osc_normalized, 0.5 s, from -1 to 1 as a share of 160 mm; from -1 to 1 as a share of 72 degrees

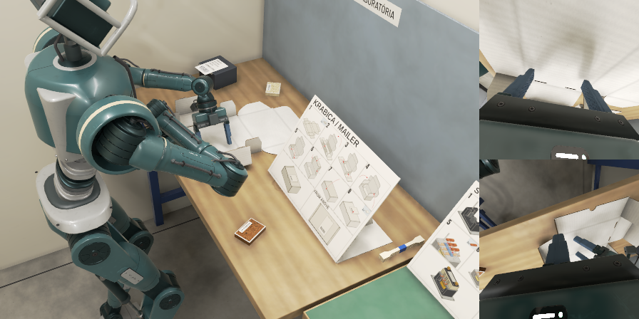R 284 43 102, 34 15 -93, 7 98 19, 0. L 447 94 28, -3 -46 -89, 100 -7 0, 92. Base. Camera -174 -1137 1136, 38 66 -65, 87 -50 1

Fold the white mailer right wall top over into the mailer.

[-0.005, 0.032, -0.372, 0.016, 0.078, 0.003, 1.00, -0.011, -0.044, -0.124, -0.007, 0.000, -0.036, -0.68, 0.000, 0.000, 0.000]
